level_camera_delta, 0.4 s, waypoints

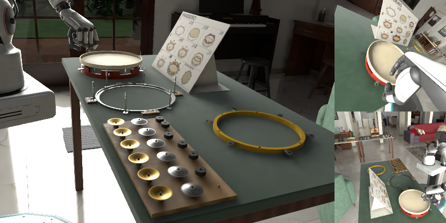R -362 353 1517, 0 100 0, 94 0 -33, 17, tips 24 38 155, 25 90 157, 9 61 105, -14 57 94, -30 55 85. Base. Camera 426, 2 38 92, 100 -6 0

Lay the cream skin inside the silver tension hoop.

R496512501500501500495t501505500i500498499m500501501r500500500l500500500 B500500500
